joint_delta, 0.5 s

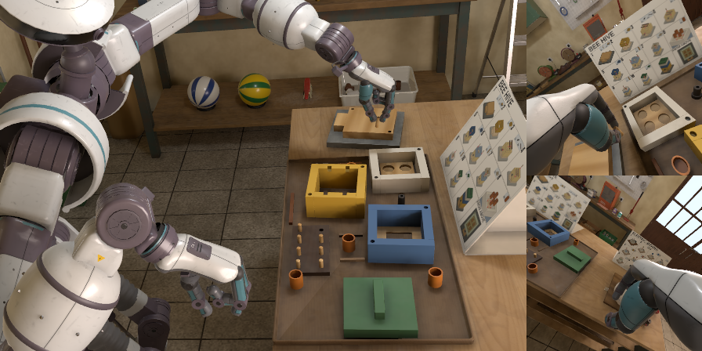R joints -4 56 61 141 72 -99 26, 392 -499 279, -1 0 -100, 99 -13 -1, 17, tips 21 32 154, 23 84 155, 9 55 93. L joints 123 55 -112 98 67 -48 49, 814 298 153, -1 -1 -100, -100 9 1, 0, tips 22 -47 152, 25 -71 155, 9 -55 79. Torso joints 488. Base. Camera 516 -1236 1054, -3 82 -57, 99 -4 -10

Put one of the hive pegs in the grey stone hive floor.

R500500502500501499499501t500500500i500500500m500500500 L464490494378540549434500t502491497i501509497m500500500 B500500500
